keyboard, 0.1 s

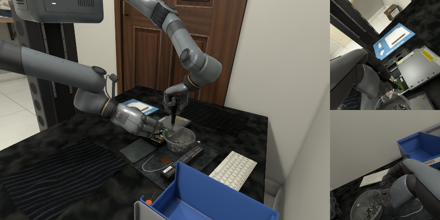R -8 326 562, 72 50 48, 55 -1 -83, 8, tips 17 29 123, 25 64 125, 6 44 75, -13 40 67. L 62 340 695, -3 100 -1, 83 2 -56, 8, tips 16 -34 123, 25 -58 124, 6 -58 124, -14 -43 56. Base. Camera 960, 3 44 90, 100 -7 0

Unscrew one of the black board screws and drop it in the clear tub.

L> d1 f2 x8
